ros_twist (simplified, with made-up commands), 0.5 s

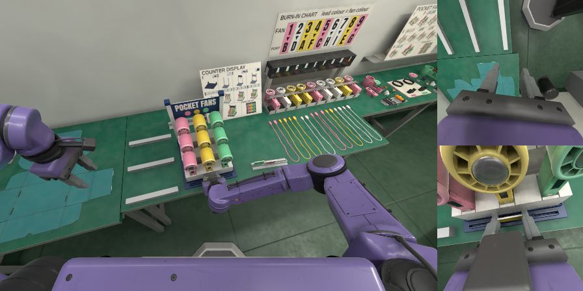R 450 34 40, 68 18 -71, 26 -97 0, 49. L 329 380 324, 0 0 -100, -100 0 0, 46. Base. Head 0 54. Camera 121 0 761, 58 0 -81, 0 -100 0

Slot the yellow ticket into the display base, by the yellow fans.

right_twist: {linear: {x: -0.008, y: -0.002, z: 0.006}, angular: {x: 0.00, y: -0.01, z: 0.00}}
right_gripper: {position: 0.064}
left_twist: {linear: {x: 0.000, y: 0.000, z: 0.000}, angular: {x: 0.00, y: 0.00, z: 0.00}}
left_gripper: {position: 0.046}
cmd_vel: {linear: {x: 0.000, y: 0.000}, angular: {z: 0.000}}
head: {pan: 0.00, tilt: 0.00}
